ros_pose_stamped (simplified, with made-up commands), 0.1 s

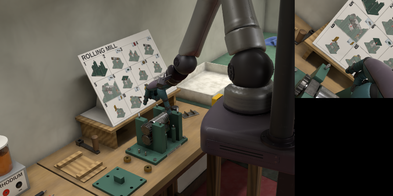R 443 -145 173, 8 -7 -99, 98 -15 9, 70, tips 15 -12 123, 15 103 125, 6 44 74, -10 40 66, -21 39 59. Camera -195 950 798, 48 -77 -42, -86 -50 -6
pose: {position: {x: 0.4433, y: -0.1448, z: 0.1728}, orientation: {x: 0.760, y: 0.648, z: 0.008, w: 0.052}}
gripper: {position: 0.0703}
thumb: {thumb_x: 0.0149, thumb_y: -0.0119, thumb_z: 0.1231}
index: {index_x: 0.0154, index_y: 0.1030, index_z: 0.1246}
middle: {middle_x: 0.0059, middle_y: 0.0437, middle_z: 0.0743}
ring: {ring_x: -0.0097, ring_y: 0.0400, ring_z: 0.0661}
little: {little_x: -0.0212, little_y: 0.0389, little_z: 0.0594}

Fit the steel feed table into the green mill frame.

pose: {position: {x: 0.4410, y: -0.1651, z: 0.1803}, orientation: {x: 0.747, y: 0.662, z: 0.002, w: 0.062}}
gripper: {position: 0.0487}
thumb: {thumb_x: 0.0149, thumb_y: 0.0045, thumb_z: 0.1248}
index: {index_x: 0.0149, index_y: 0.0903, index_z: 0.1254}
middle: {middle_x: 0.0058, middle_y: 0.0436, middle_z: 0.0740}
ring: {ring_x: -0.0098, ring_y: 0.0406, ring_z: 0.0654}
little: {little_x: -0.0209, little_y: 0.0390, little_z: 0.0590}
